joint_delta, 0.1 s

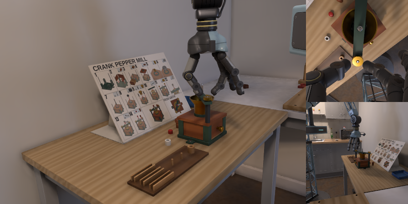R joints -59 42 -29 122 44 27 82, 508 306 1010, 0 0 -100, 5 -100 0, 24, tips 0 -25 175, 30 94 177, 0 22 177, -30 94 176. Torso joints 693. Base. Camera -302 478 1212, 96 0 -28, -2 -100 -6

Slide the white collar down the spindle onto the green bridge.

R523482534487426499367514t500494500i500517491m500507500r500517491 B500500500
